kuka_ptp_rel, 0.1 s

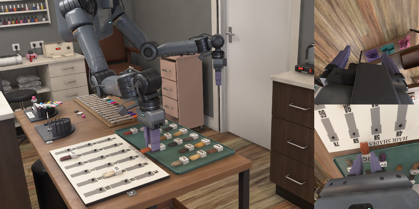R joints 20 16 54 81 -23 -107 -72, 386 -640 56, 1 0 -100, -63 78 0, 25. L joints 34 -3 -7 67 5 -101 2, 614 183 56, 0 0 -100, 0 -100 0, 94. Torso joints 544. Base. Camera 573 -1651 511, -15 94 -30, 99 14 -7

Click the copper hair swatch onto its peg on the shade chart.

R: PTP_REL {A1 -0.89, A2 -0.03, A3 2.70, A4 0.99, A5 -0.73, A6 -0.31, A7 -1.88}
R: GRIP(1.0)
